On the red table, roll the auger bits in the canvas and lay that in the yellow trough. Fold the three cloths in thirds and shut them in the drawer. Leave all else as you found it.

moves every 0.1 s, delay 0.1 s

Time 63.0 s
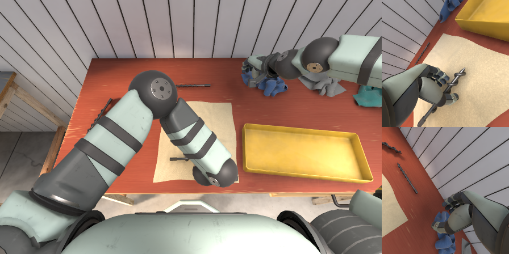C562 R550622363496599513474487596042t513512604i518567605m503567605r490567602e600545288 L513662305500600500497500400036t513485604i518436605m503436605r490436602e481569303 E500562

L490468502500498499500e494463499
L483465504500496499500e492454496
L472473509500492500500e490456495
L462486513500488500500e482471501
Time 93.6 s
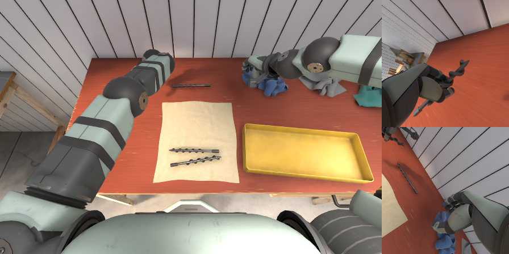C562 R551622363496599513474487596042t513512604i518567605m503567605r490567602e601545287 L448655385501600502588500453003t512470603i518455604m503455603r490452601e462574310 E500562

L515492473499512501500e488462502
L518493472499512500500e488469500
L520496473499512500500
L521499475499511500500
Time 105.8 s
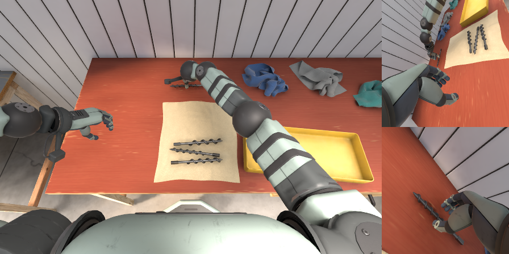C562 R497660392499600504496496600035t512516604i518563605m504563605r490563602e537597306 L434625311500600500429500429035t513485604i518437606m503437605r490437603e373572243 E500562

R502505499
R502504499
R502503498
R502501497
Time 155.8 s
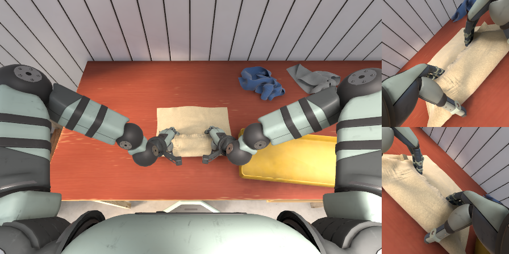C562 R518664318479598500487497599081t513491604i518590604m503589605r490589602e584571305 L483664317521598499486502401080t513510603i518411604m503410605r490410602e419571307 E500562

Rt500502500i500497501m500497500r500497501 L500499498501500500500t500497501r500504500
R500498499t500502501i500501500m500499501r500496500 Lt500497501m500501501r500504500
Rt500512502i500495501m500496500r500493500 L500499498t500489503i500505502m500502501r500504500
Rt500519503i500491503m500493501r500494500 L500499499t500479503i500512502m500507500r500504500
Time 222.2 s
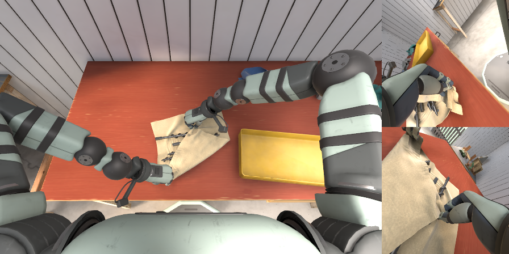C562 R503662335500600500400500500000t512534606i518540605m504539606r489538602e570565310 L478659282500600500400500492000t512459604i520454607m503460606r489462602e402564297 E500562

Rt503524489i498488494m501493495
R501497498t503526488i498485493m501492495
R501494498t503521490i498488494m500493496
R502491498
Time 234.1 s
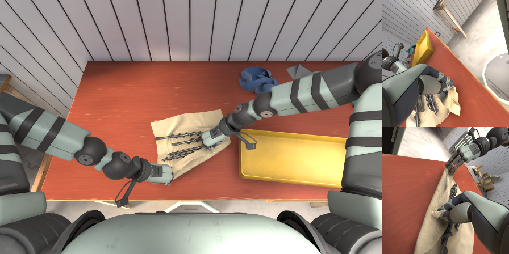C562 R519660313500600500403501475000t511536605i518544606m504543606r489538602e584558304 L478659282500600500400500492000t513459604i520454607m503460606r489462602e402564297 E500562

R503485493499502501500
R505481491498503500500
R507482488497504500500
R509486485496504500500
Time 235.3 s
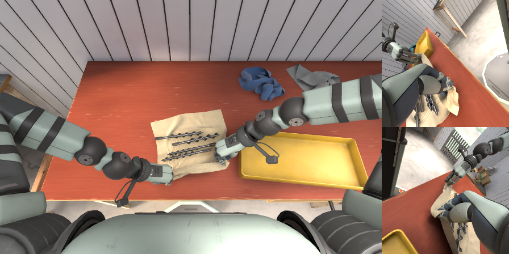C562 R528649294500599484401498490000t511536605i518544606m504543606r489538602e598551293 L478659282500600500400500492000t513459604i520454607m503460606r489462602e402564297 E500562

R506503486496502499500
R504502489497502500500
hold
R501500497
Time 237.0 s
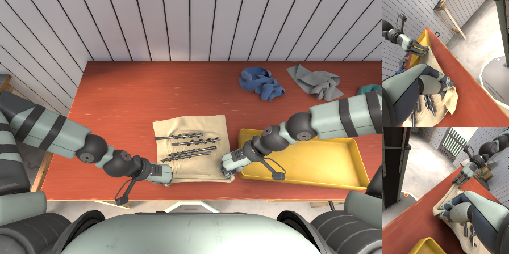C562 R532653286500597478400499496000t511537605i518544606m504543606r489538602e602555291 L477660281500600494400499492000t512459604i520454607m503460606r489462602e403563298 E500562

R502504495499501500500 L499501499498500500500
R502504495 L499501498498500500500
R502504495500501500500 L499501498498500500500
R501504495 L499501498498500500500
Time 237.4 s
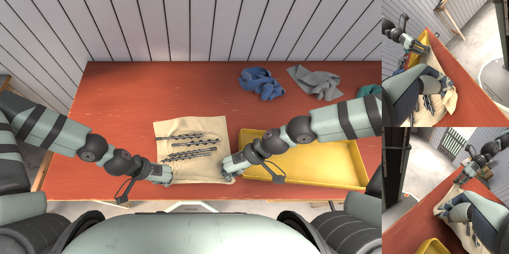C562 R532655284500597477400499497000t511537605i518544606m504543606r489538602e603557291 L477660281500600491400499492000t512459604i520454607m503460606r489462602e403563298 E500562

R501504495500501499500 L499501498498500500500
R501504495 L498501498498500500500
R502505495 L498501498497500500500
R502505495500501500500
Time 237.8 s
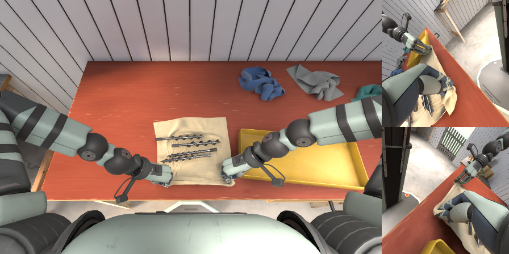C562 R533657282500597477400500498000t511537605i518545606m504543606r489538602e603558291 L477661280500599488400499492000t512459604i520454607m503460606r489461602e403563298 E500562

R502505495 L499501499498500501500
R502505495500501499500 L499501498498500501500
R502505496 L499501498498500500500
R502505496 L498501498498500500500
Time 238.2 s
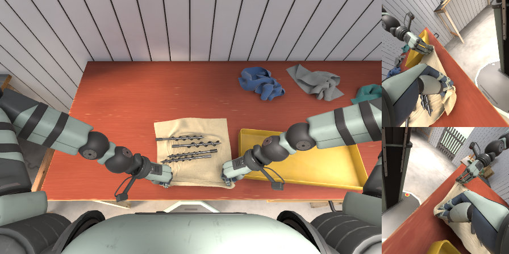C562 R533659281500597476400500499000t511537605i518545606m504543606r489538602e603560291 L477661280500599485400499492000t512459604i520454607m503460606r489461602e404563298 E500562

R501505496500501500500 L498501498498500500500
R501505496 L498501498498500501500
R502503497
R502501498500500499500
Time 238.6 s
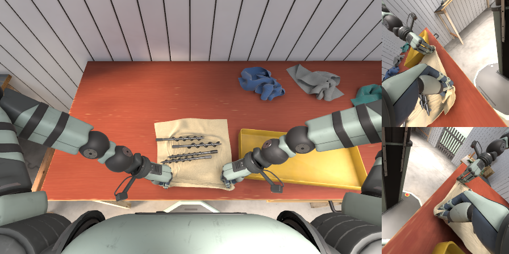C562 R533661280500597476400500500000t511537605i518545606m504543606r489538602e603562292 L477661280500598482400498492000t512459604i520454607m503460606r489461602e404563299 E500562

hold
hold
R500499499500500500500 L500500499500500500500
hold
hold
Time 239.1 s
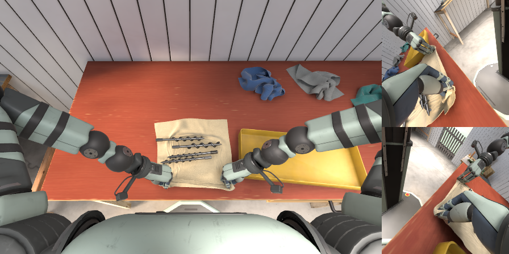C562 R533661280500597476400500500000t511537605i518545606m504543606r489538602e603561292 L477661280500598482400499492000t512459604i520454607m503460606r489462602e404563299 E500562

L499499499
R500499499 L500499499
L500500499
R500500499
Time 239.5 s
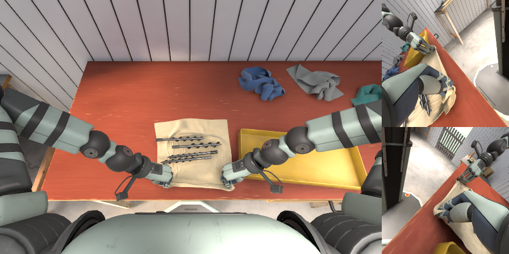C562 R533661280500597476400500500000t511537605i518545606m504543606r489538602e603561292 L477661280500598482400498492000t512459604i520454607m503460606r489462602e404563299 E500562

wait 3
Li495529484
Rt506533480i497479489m500491494r500504501 Lt505471482i496524488m502509494r500497500
Rt503509494i499499498m499504498r499513502 Lt502495496i498503498m501495498r499488501
Rt502485500i499513499m500516499r499519501 Lt501519501i499488500m500482500r499480502
Rt502477500i499517499r500518500 Lt501526501i499484498m501481500r500482500
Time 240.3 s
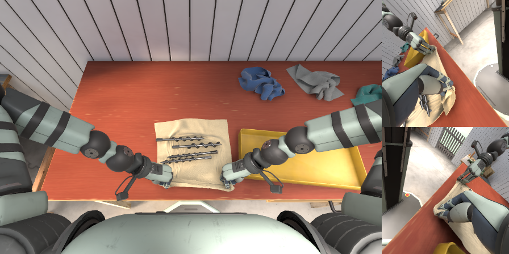C562 R533661280500597476400500500000t511538604i518547606m503546605r489545603e603562292 L477661280500598482400498492000t512458603i519453607m502457605r489455603e404563299 E500562

Rt502473501i499518499m501517500r501511499 Lt501531501i498483497m502481499r501486499
Rt500486500i500510499m500508500r501508499 Lt500516500i499490499m501490499r501492499
Rt500496500i500503500 Lt500505500i500497500m501496500
Ri500499500 Lr500498500
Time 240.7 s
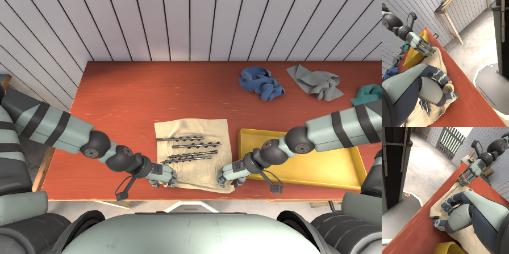C562 R533661280500597476400500500037t513515604i517564605m504563605r489561603e603561292 L477661280500598482400498492036t513485604i517436605m503437605r490438602e404563299 E500562

hold
hold
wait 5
R501492500501500500500 L498496499
R502483502502500500500 L497493500501499500500
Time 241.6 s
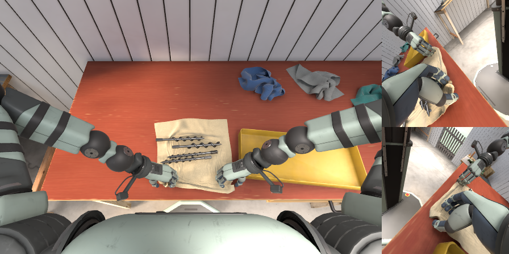C562 R533661280500597476400500500035t513516604i517563605m503563605r489563602e603561291 L477661280500598482400498492035t513485604i518437605m504437605r490437602e404563299 E500562

R501476508504502500500 L497488500502499500500
R500474515505503499500 L497485500502500500500
R500478524506504499500 L496485503503500500500
R499484531507505499500 L494487506503499500500
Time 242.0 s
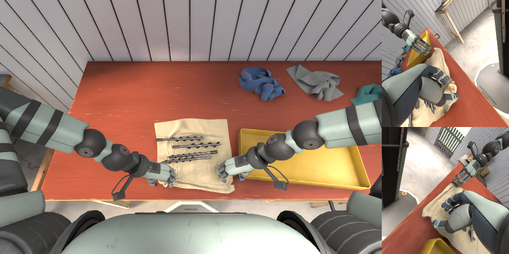C562 R533651285500598482400501503035t513516604i517563605m503563605r489563602e605552287 L475656281500599485400498491035t513485604i518437605m504437605r490437602e402558296 E500562

R499487535508506499500 L491492509503499500500
R499488535508506500500 L489496511503499500500
R500489535507506500500 L487499511503500500500
R500490534507506499500 L488500511503500500500
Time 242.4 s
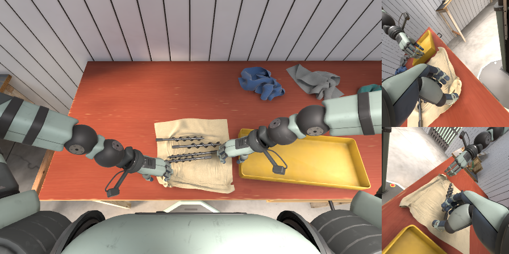C562 R533646300500600493401501511035t513516604i517563605m503563605r489563602e605548286 L472653285500599489401499490035t513485604i518437605m504437605r490437602e397555291 E500562

R499494535506506499500 L488501510503499500500
R499498535504506500500e493503508 L488502511503499500500
R498503536502505500500e491506512 L488502511503499500500
R498507535501505500500 L489502511503499501500
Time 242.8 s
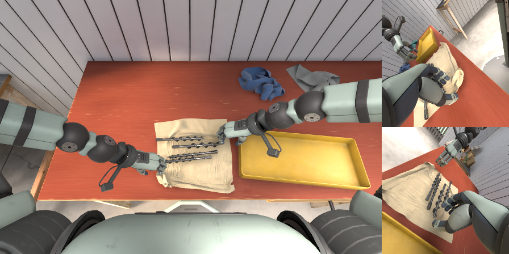C562 R533644315500600499402500520035t513516604i517563605m503563605r489563602e602548289 L467654290500600493401500489035t513485604i518437605m504437605r490437602e394554288 E500562

R498509535501505500500 L489501511503499500500
R499509534501505500500 L489501510503500500500
R498508532501505500500 L489501509503500500500
R498507529500505500500 L490501508503499500500
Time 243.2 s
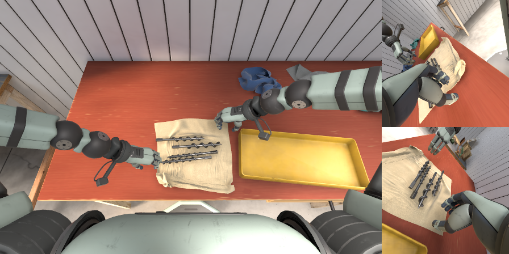C562 R533648330501600500404501527035t513516604i517563605m503563605r489563602e596552295 L462655295500600497401500488035t513485604i518437605m504437605r490437602e391554284 E500562

R499506522 L493500507
R500503516500502500500 L495500505
R500502508 L497500502501500501500
R500500502
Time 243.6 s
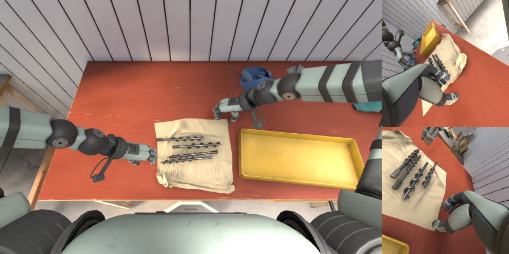C562 R533650339501600500405501531035t513516604i517563605m503563605r489563602e593554298 L459655298500600499401500487035t513485604i518437605m504437605r490437602e390554283 E500562

hold
hold
hold
hold
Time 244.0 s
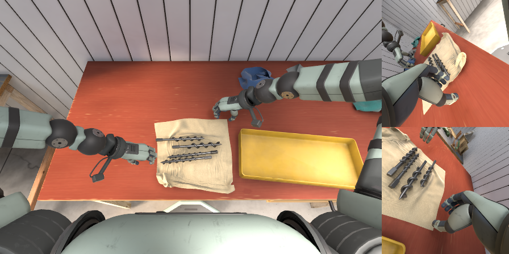C562 R532650339501600500405501531035t513516604i517563605m503563605r489563602e593554298 L459655298499600500401499487035t513485604i518437605m504437605r490437602e390554283 E500562

L501500499
L503501499
L504502500500501499500
L504503500
L504504500
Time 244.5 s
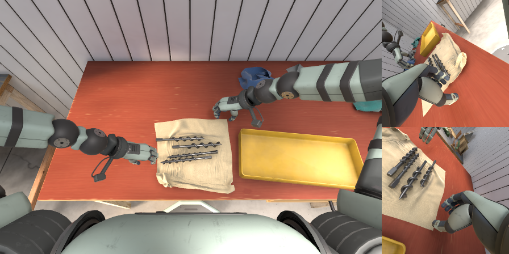C562 R532650339501600500405501531035t513516604i517563605m503563605r489563602e593554298 L460656298500600500401500488035t513485604i518437605m504437605r490437602e391555284 E500562

L505504500
L505503500500501500500
L505503501
L504503500
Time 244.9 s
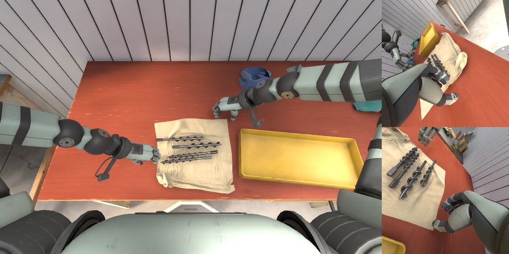C562 R532650339501600500405501531035t513516604i517563605m503563605r489563602e593554298 L462658298500600500401500489035t513485604i518437605m504437605r490437602e393556287 E500562

L503504500
L503504500500501500500
L502505499
L501505499
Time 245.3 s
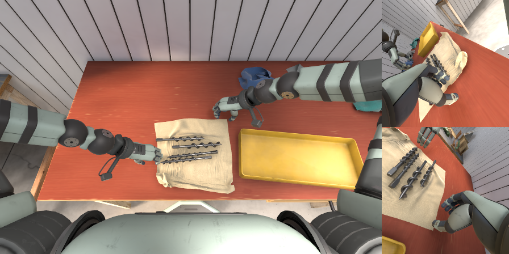C562 R532650339501600500405501531035t513516604i517563605m503563605r489563602e593554298 L463660299500600500400500490035t513485604i518437605m504437605r490437602e394558289 E500562

L500506499
L501506499
L501505499
L503504500
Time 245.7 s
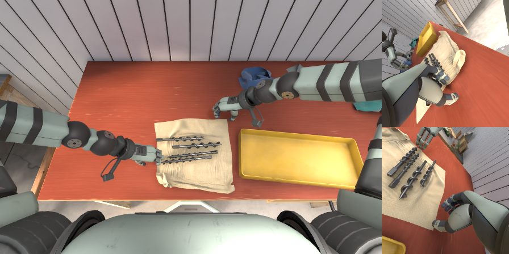C562 R532650339501600500405501531035t513516604i517563605m503563605r489563602e593554298 L464662299500600500400500490035t513485604i518437605m504437605r490437602e395559290 E500562

L505503499
L506501499
L506500499
L506500500
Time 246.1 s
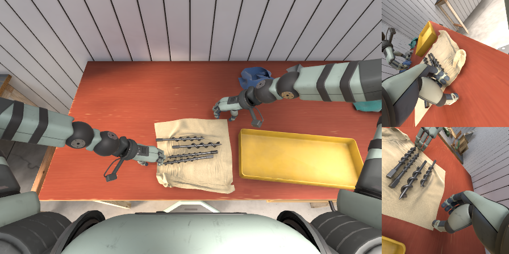C562 R532650339501600500405501531035t513516604i517563605m503563605r489563602e593554298 L466663299500600500400500490035t513485604i518437605m504437605r490437602e397560292 E500562

L506500500
L506499500
L506499499
L506499499
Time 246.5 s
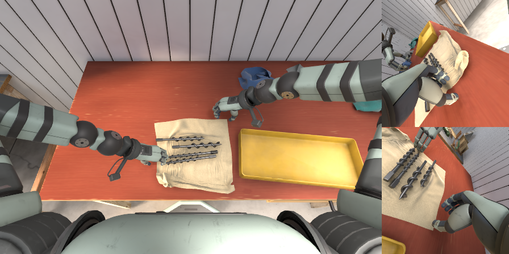C562 R532650339501600500405501531035t513516604i517563605m503563605r489563602e593554298 L468663299500600500400500490035t513485604i518437605m504437605r490437602e399561294 E500562

L506500499
L506500500
L506499500
L506499500
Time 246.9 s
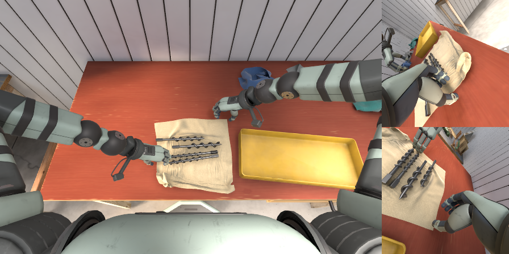C562 R532650339501600500405501531035t513516604i517563605m503563605r489563602e593554298 L470663300500600500400500490035t513485604i518437605m504437605r490437602e401561295 E500562

L505500499
L503500499
hold
hold
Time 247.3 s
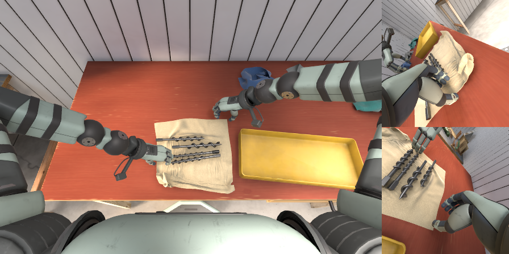C562 R532650339501600500405501531035t513516604i517563605m503563605r489563602e593554298 L472663299500600500400500490035t513485604i518437605m504437605r490437602e402561296 E500562

L500498499
L498493500e496497496
L494487501
L490483506500501500500
L486483513500502500500
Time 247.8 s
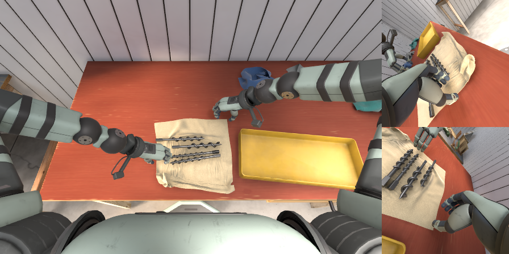C562 R532650339501600500405501531035t513516604i517563605m503563605r489563602e593554298 L470659301500600500400500491035t513485604i518437605m504437605r490437602e399558293 E500562

L484489520500503500500
L484496525
L484500527500502501500
L485500526501502501500
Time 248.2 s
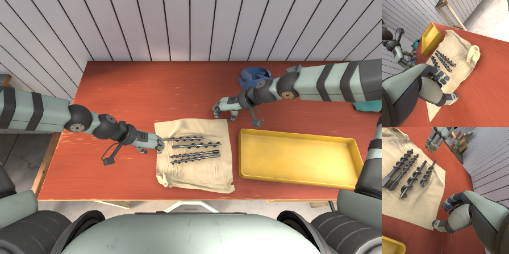C562 R532650339501600500405501531035t513516604i517563605m503563605r489563602e593554298 L463656311500600500400500494035t513485604i518437605m504437605r490437602e398554291 E500562

L486499524501502500500
L487499521
L490500516500501500500
L493500511
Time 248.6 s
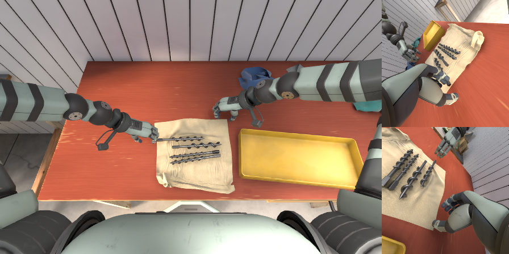C562 R532650339501600500405501531035t513516604i517563605m503563605r489563602e593554298 L458656320500600500400500496035t513485604i518437605m504437605r490437602e399554292 E500562

L497499506500501500500
hold
hold
hold
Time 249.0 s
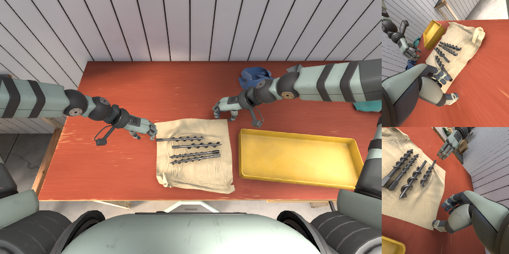C562 R532650339501600500405501531035t513516604i517563605m503563605r489563602e593554298 L457656321500600500400500497035t513485604i518437605m504437605r490437602e399554292 E500562

hold
L500500499
L500501500
L499503500
L499504500
L499505499
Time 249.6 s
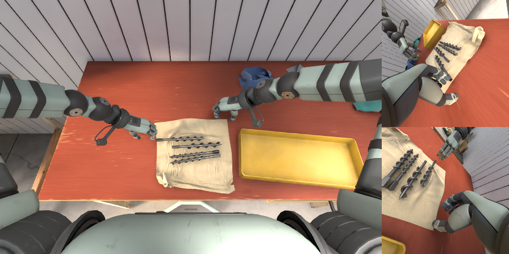C562 R532650339501600500405501531035t513516604i517563605m503563605r489563602e593554298 L456657322500600500400500497035t513485604i518437605m504437605r490437602e399555293 E500562

L499506499
L499506500
L499505500
L500505500
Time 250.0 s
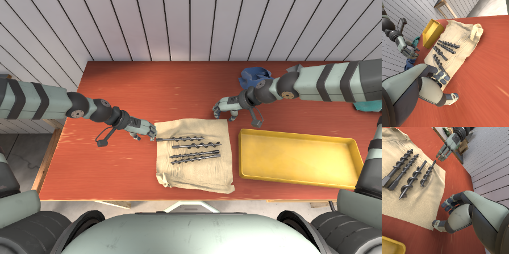C562 R532650339501600500405501531035t513516604i517563605m503563605r489563602e593554298 L456660322500600500400500497035t513485604i518437605m504437605r490437602e400556294 E500562

L500506499
L501505499
L503504499
L505504499
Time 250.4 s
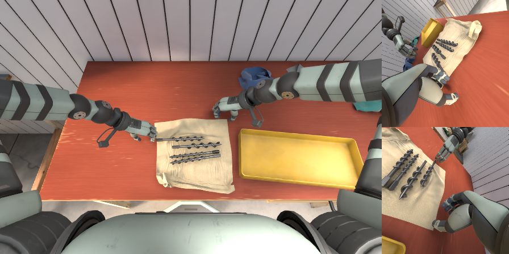C562 R532650339501600500405501531035t513516604i517563605m503563605r489563602e593554298 L456662322500600500400500497035t513485604i518437605m504437605r490437602e400558295 E500562

L505502499
L505500499
L506499499
L507500499
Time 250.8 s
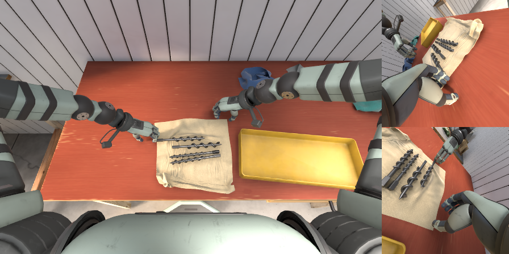C562 R532650339501600500405501531035t513516604i517563605m503563605r489563602e593554298 L458663322500600500400500497035t513485604i518437605m504437605r490437602e402559296 E500562

L507500499
L506499499
L506499499e502503502
L506499499e502503502
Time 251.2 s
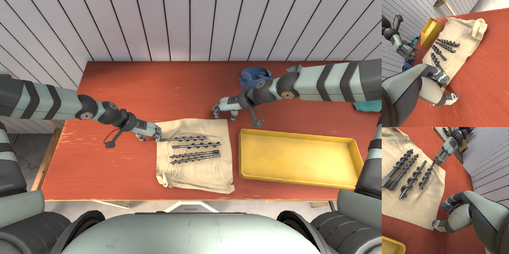C562 R532650339501600500405501531035t513516604i517563605m503563605r489563602e593554298 L461663322500600500400500497035t513485604i518437605m504437605r490437602e403559297 E500562

L506500499e503503503
L506499499e505502504
L506499499e504500503
L507499499e504501503
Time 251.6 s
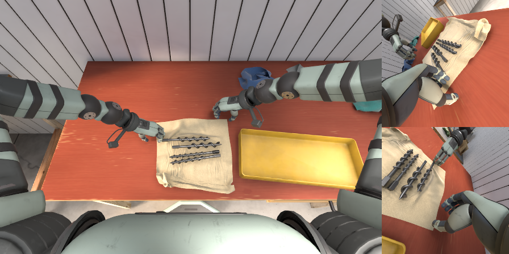C562 R532650339501600500405501531035t513516604i517563605m503563605r489563602e593554298 L463663322500600500400500497035t513485604i518437605m504437605r490437602e404560298 E500562

L507499499
L507499499
L506499499
L506500499
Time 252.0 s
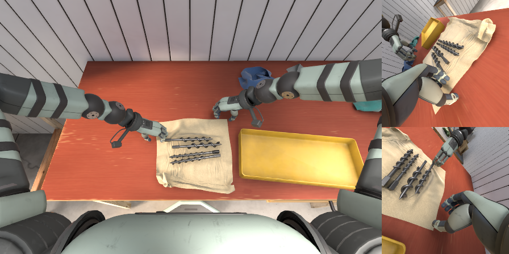C562 R532650339501600500405501531035t513516604i517563605m503563605r489563602e593554298 L466663322500600500400500497035t513485604i518437605m504437605r490437602e405560299 E500562

L506500499
L506499499i499500501
L506499500
L506499499
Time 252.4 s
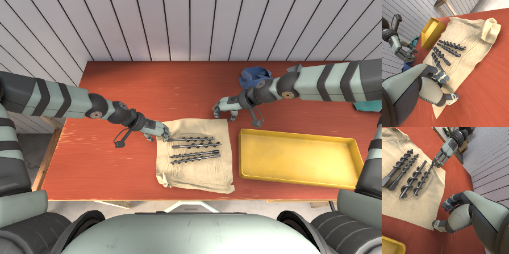C562 R532650339501600500405501531035t513516604i517563605m503563605r489563602e593554298 L468663322500600500400500497035t513485604i518437606m504437605r490437602e407560300 E500562

L505499499
L504499499i501500499
L503499499
hold
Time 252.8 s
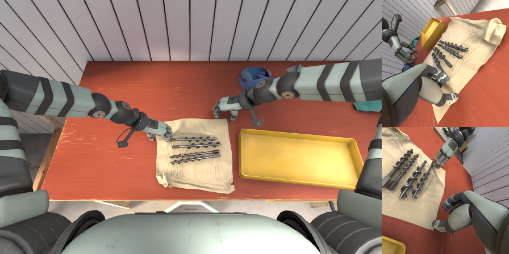C562 R532650339501600500405501531035t513516604i517563605m503563605r489563602e593554298 L470663323500600500400500497034t513485604i517438605m504437605r490437602e408560300 E500562

Li500499500
L500500499
Rt500499500i500501500r500501500 Li500498500r500499500
R500500499501498501500 L499496499m500499500
R499502500501494501500 L497490500
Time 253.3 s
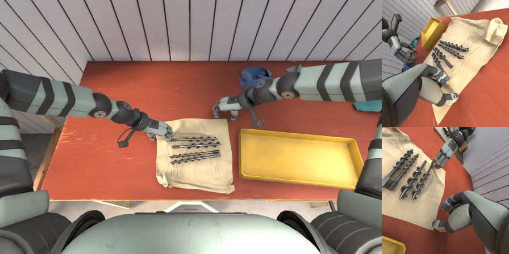C562 R532650339500600500405500530036t513515604i517564605m503563605r489564602e593554298 L471662323500600500400500497035t513485604i518437605m504437605r489437602e408560300 E500562

R498505502500490500500 L496485505500500501500
R496506503500486500500 L496484512
R495507504500484500500 L498488519500501500500
R495507504500483500500 L501495524
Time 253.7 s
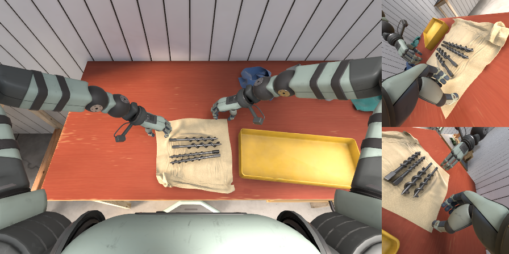C562 R531653341500600500401500512036t513515604i517564605m503563605r489564602e588556301 L469657327500600500400500497036t513485604i518436605m503436606r489436602e408556300 E500562

R495507503500484500500 L502500525500502500500
R496506503500485500500 L503501524
R497505502500488500500 L502500519
R497503501501491500500 L501500513500501500500
